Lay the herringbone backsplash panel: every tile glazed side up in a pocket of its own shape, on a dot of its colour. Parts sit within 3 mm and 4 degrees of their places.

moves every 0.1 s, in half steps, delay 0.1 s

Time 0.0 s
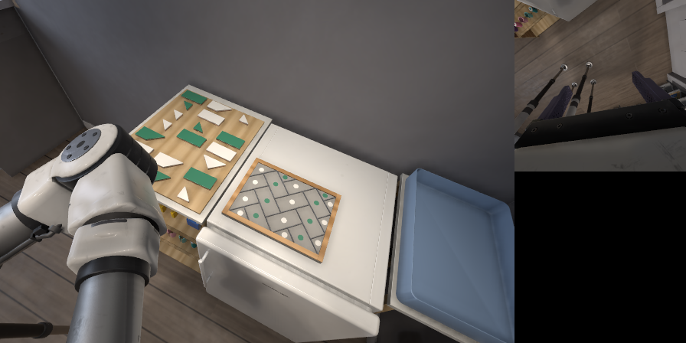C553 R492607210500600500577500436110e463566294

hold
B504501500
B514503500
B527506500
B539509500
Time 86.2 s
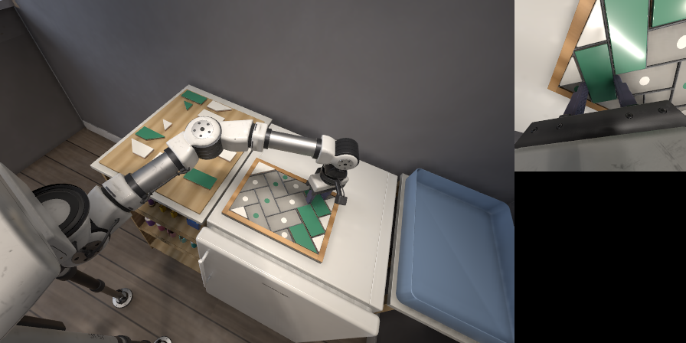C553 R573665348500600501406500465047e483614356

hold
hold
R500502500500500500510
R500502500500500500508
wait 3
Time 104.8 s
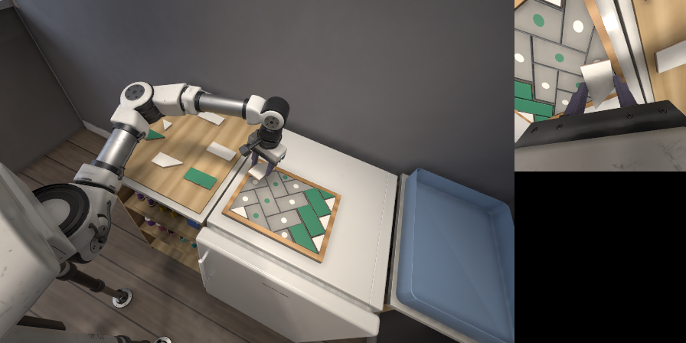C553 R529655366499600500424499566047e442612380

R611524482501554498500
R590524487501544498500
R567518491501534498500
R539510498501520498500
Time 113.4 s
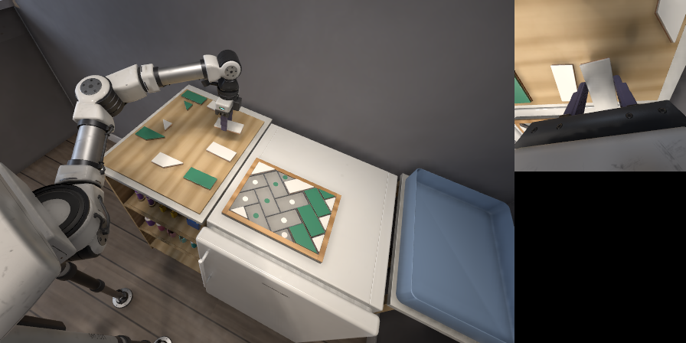C553 R495653411500600500522500597047e410612382

R585500397500474500500
R586500395498474499500
R586500395499474497500e572498497
R585500397501474498500e579502493
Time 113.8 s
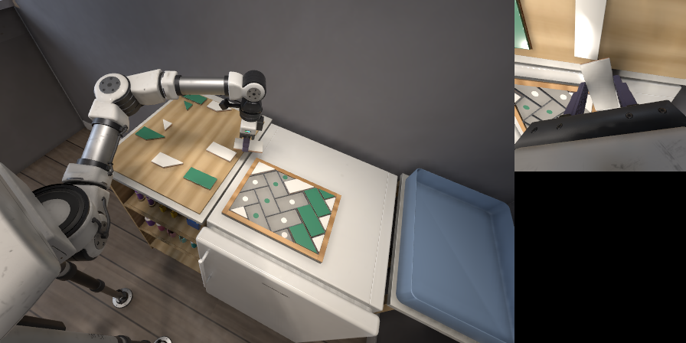C553 R514653389500600500503500600047e423608382

R585502397500474500500
R583508397500474500500
R583516397500474500500
R582522400499476497500
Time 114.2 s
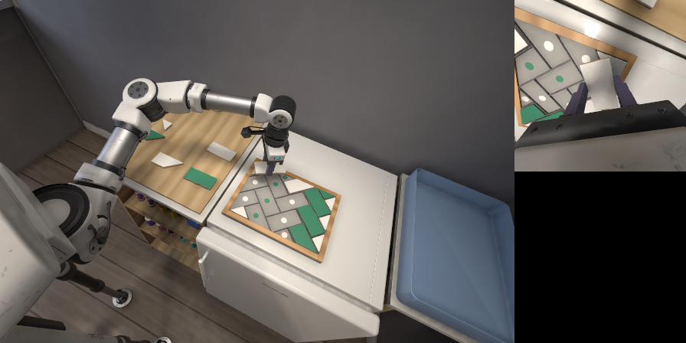C553 R533655366500600501483499599047e442607379

R577522407499478497500
R562520425500482500500
R546518445500486500500
R528510466499490497500
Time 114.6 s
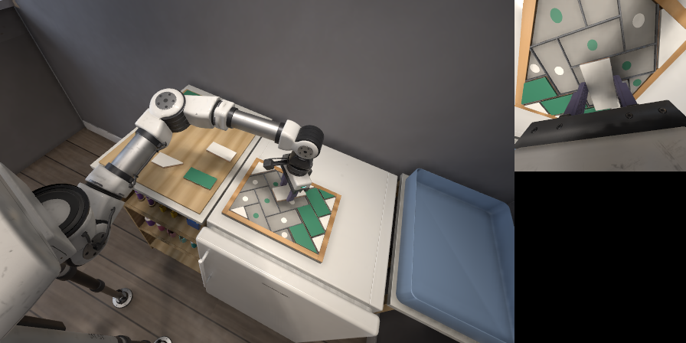C553 R548660347499600500468500595047e460607372

R513504483
R504502495
hold
hold
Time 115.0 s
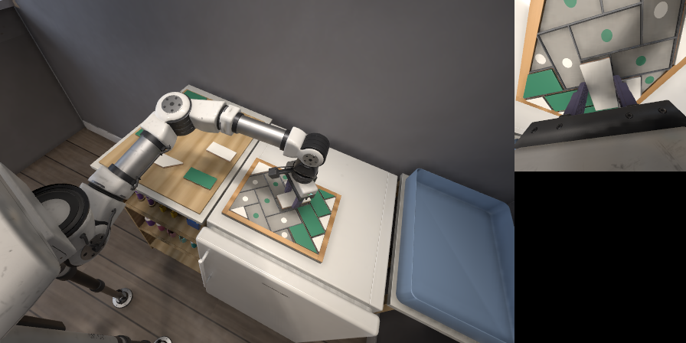C553 R551661344500600500465500594047e464608370

R500498500
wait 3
R500506500
R500514500501500503500
R500516500
R500514500
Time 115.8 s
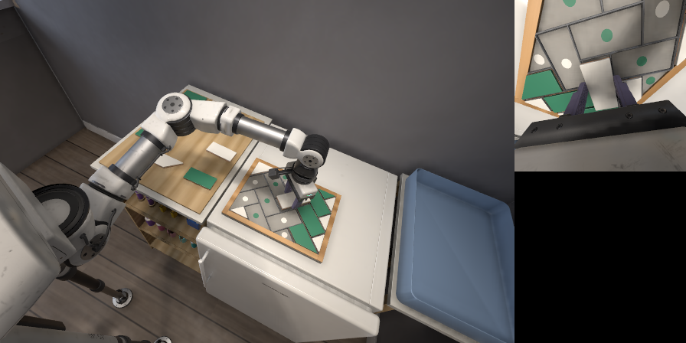C553 R551662344500600500465500594047e464609370

R499510502
R499508502
R500506500
R500504500
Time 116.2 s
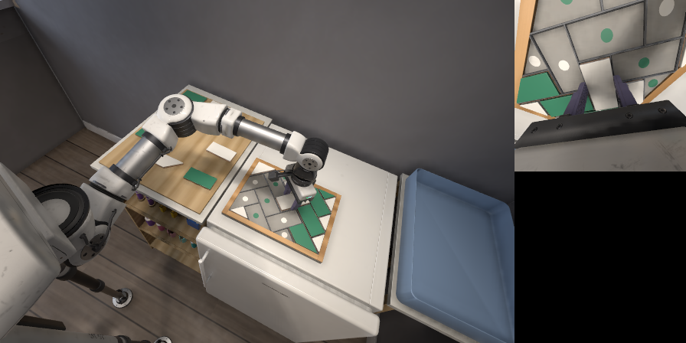C553 R551665344499600500465500594047e465610370

R500502500
hold
hold
R501500498500498500510
R501500498500498500508
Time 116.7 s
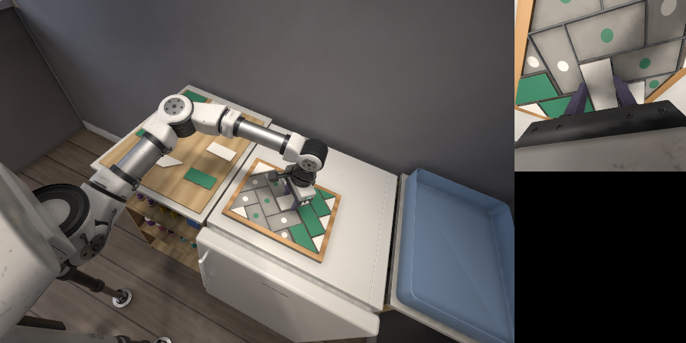C553 R551665344499600500465500594047e465610370

R500500500
hold
hold
hold
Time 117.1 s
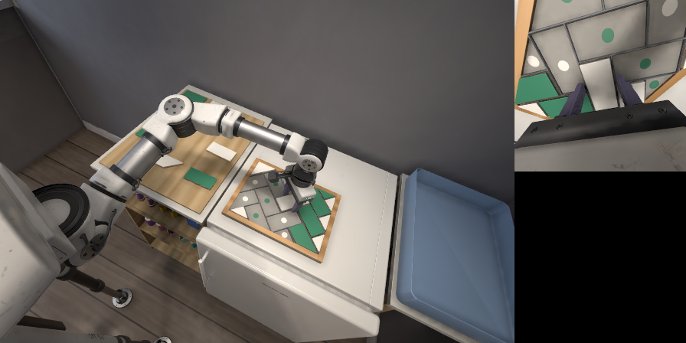C553 R551665344499600500464500593057e465610370

hold
hold
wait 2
R500488500
R500472500
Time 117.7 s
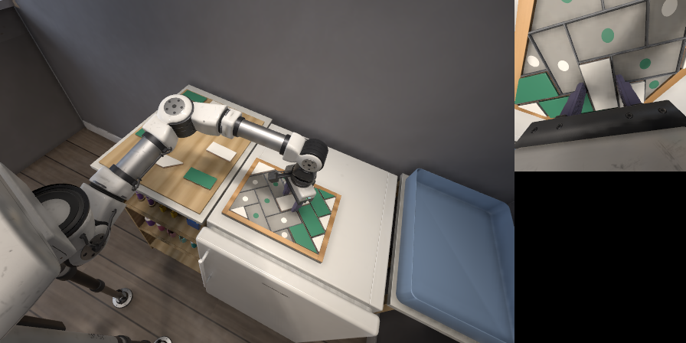C553 R551665344499600500464500593055e465610370

R495458502500502500500
R488452510500506500503
R469458527500512500500
R448472543500520500500
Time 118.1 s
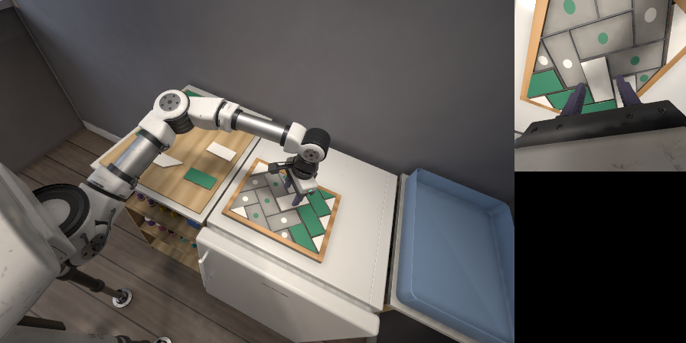C553 R549656346500600500468500595055e463606369

R428486556500526500500
R416494565500530500500
R410498571500534500500
R409500573499534502500
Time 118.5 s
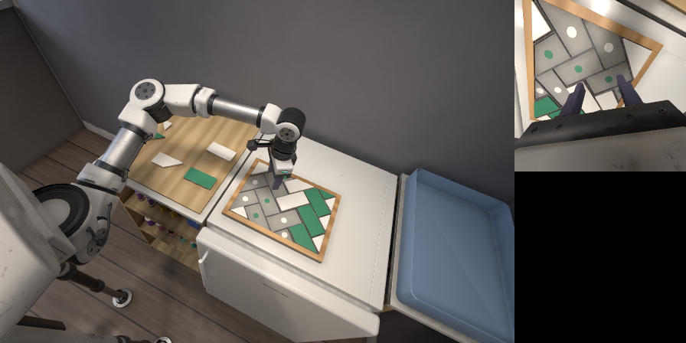C553 R533653359500600501488499599058e447605376

R409502573499534502500
R410504571500534500500
R410508571500534500500
R410514571499534502500
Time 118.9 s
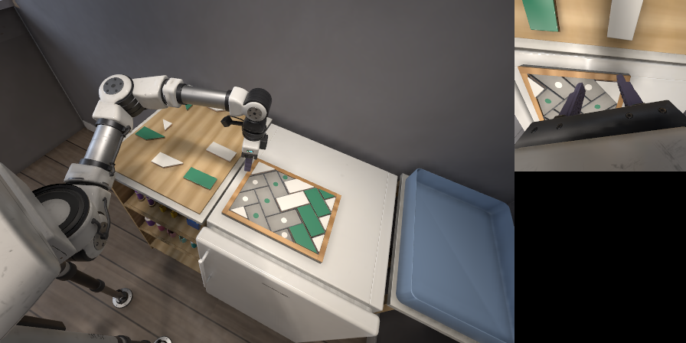C553 R510654376501600500517499599058e421610382

R413520568499532502500
R419524564500530500500
R434522552500524500500
R449516539499518502500
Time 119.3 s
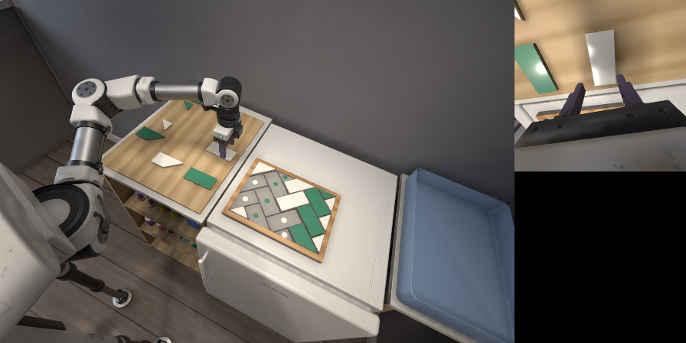C553 R494658389501600500536500593058e407615383

R470510523499512502500
R484506513502506501500
hold
hold
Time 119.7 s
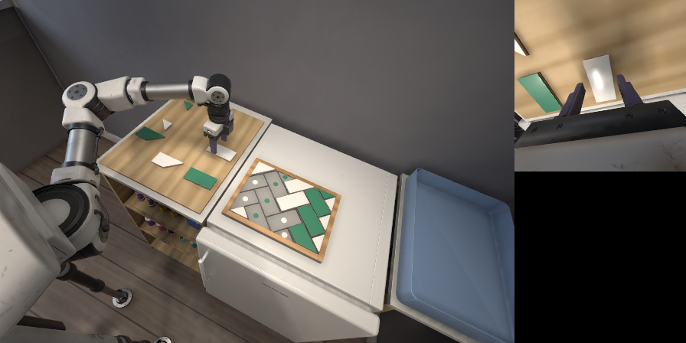C553 R488660393500600500544500590058e400617382

hold
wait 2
R500510500e501512503
R502520501
R502524501
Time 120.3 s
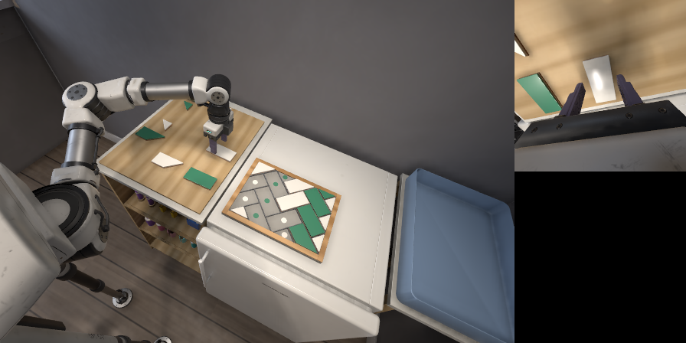C553 R488661393500600501544499590058e400618382

R500522500
R500516500
R500510500
hold
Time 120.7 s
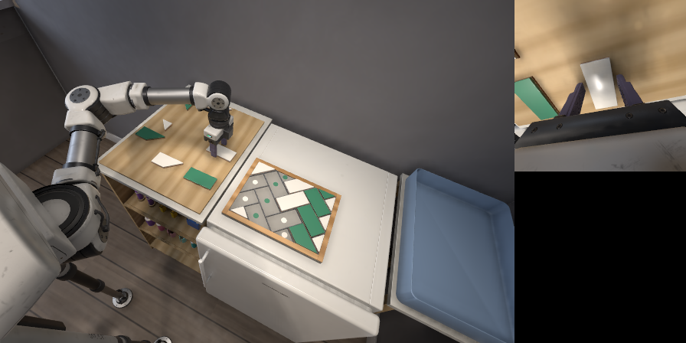C553 R489666394500600501543500590058e400621383

hold
R500500500498500499479
hold
R500500500500500500500
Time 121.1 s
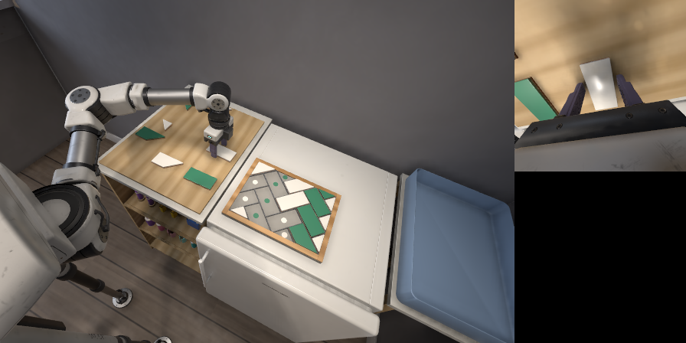C553 R489666393500600500544500590058e399621383

hold
hold
hold
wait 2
R500488500
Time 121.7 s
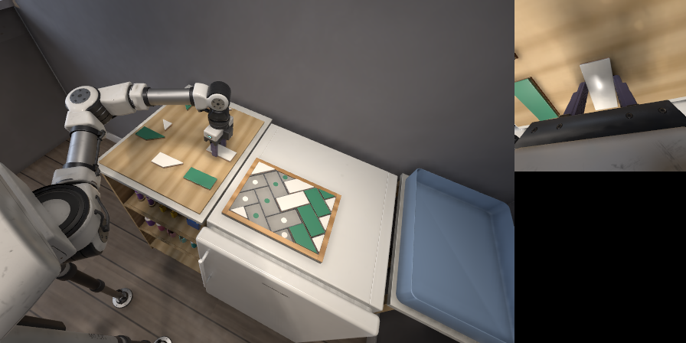C553 R489666393500600500544500590047e399621383

R501472498
R504454495500498500500
R511446487500494500500
R527454467500488500500
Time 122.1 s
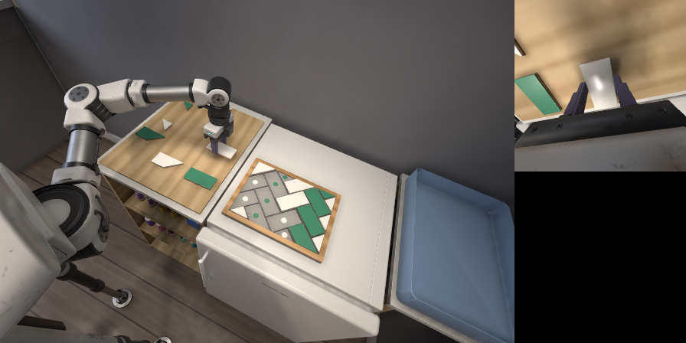C553 R489659393500600500542500591047e401617382

R546470445500482500500
R562486425500474500500
R573494412500468500500
R578498405500466500500
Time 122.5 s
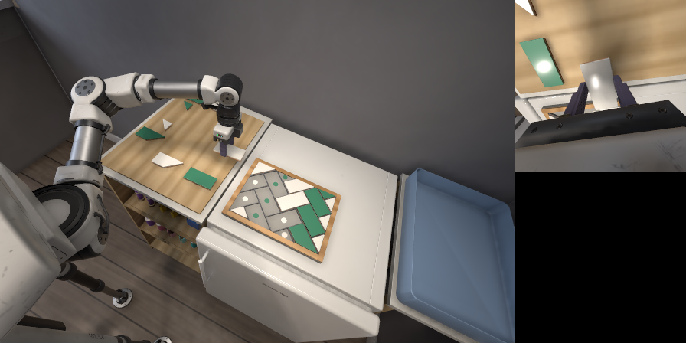C553 R500653379500600500527500596047e413610382

R579500401500468500500
R579502403500466500500
R579504403498466499500
R579508403499466497500
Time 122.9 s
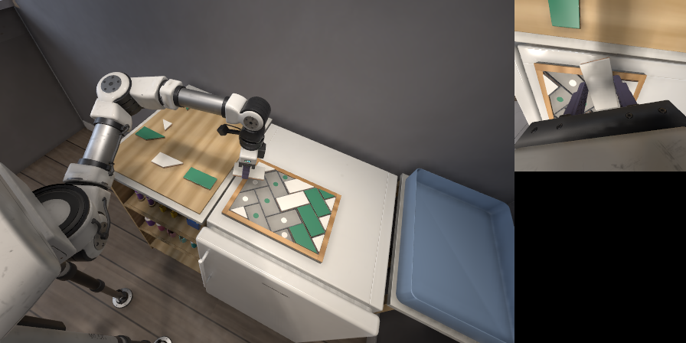C553 R516654361499600500505500600047e428606381

R578514405501466498500
R577518407500468500500e603520476
R573522414500470500500e598534477
R558524430501474498500e576520473
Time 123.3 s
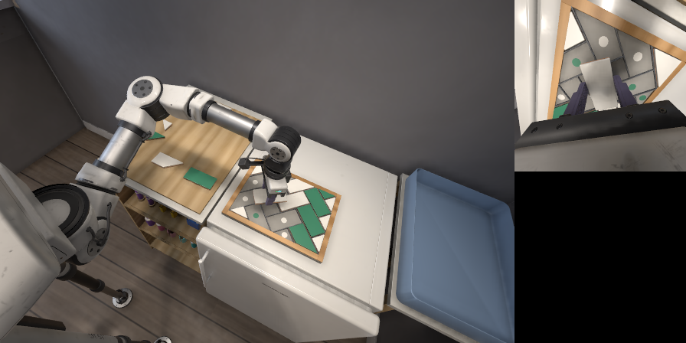C553 R535657337499600500477500597047e455607374

R543518448501480498500
R526510469499488497500
R514504486
R504500495500498500500
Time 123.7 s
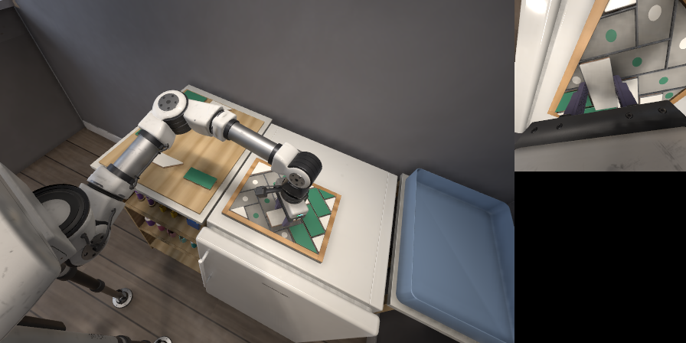C553 R543661328500600500465500594047e463607370

hold
R500500500
hold
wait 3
R500506500
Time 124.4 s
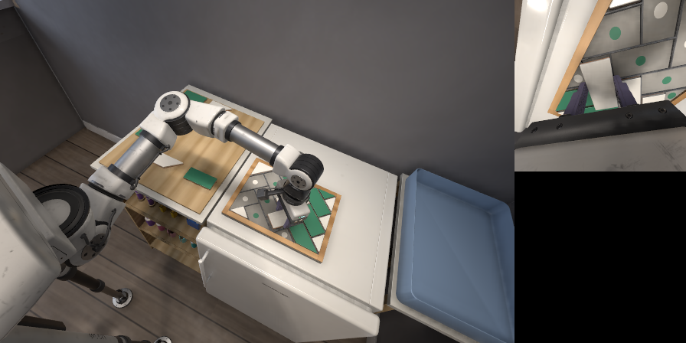C553 R543661327500600500464500593047e464607369

R500514500
R500516500
R500514500
R500510500
